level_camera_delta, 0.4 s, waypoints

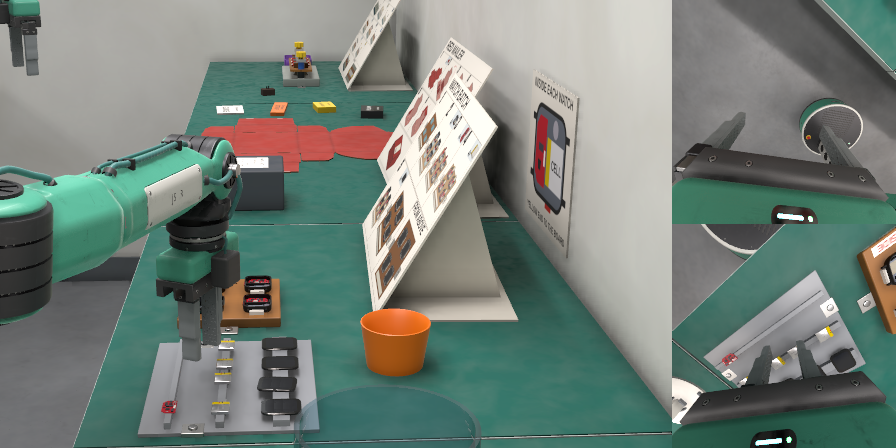R -153 490 1121, 0 100 1, 38 0 93, 36. L -577 296 1951, 0 100 0, 47 0 -88, 110. Base. Camera 537, 0 30 96, 100 0 0

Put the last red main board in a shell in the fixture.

R477506410500452500500 L500500500500500500500 B500500500
